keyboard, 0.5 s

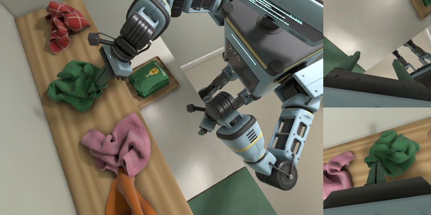R -197 516 282, -65 69 -32, -43 1 90, 2. L 189 743 207, 0 100 2, 42 -2 91, 94. Base. Camera 1044, 0 94 35, 100 0 0

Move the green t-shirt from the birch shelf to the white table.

R> a2 r23 w6 k1 j2 x2
